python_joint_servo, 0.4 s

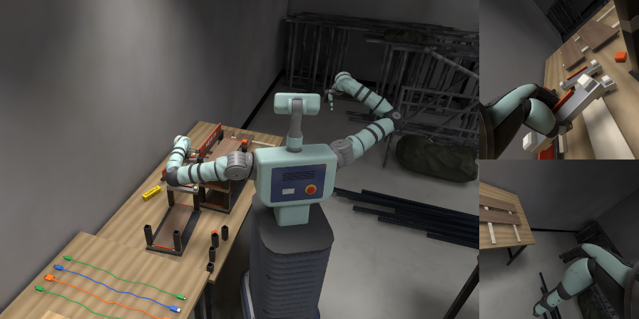R joints 89 93 -46 114 123 -104 78, 467 -308 471, 0 0 -100, 100 0 0, 81, tips 13 -10 103, 18 89 104, 3 90 105. L joints 24 68 -15 90 81 -63 25, 533 451 138, 0 1 -100, -99 11 0, 20, tips 13 -23 104, 18 -55 105, 3 -56 105. Torso joints 233. Base. Camera -1137 413 1336, 80 -12 -59, -15 -99 1
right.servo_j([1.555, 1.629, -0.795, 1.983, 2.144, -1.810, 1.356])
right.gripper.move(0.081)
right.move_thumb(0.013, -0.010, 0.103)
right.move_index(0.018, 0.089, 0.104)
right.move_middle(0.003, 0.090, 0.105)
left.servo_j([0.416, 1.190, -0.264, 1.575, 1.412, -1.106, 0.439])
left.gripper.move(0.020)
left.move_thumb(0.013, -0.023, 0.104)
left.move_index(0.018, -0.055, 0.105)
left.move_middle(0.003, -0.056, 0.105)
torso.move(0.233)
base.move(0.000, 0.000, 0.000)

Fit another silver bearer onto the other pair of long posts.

right.servo_j([1.555, 1.630, -0.795, 1.983, 2.145, -1.810, 1.356])
left.servo_j([0.527, 1.270, -0.261, 1.656, 1.303, -1.419, 1.121])
left.gripper.move(0.006)
left.move_thumb(0.015, -0.038, 0.100)
left.move_index(0.018, -0.046, 0.102)
left.move_middle(0.003, -0.052, 0.103)
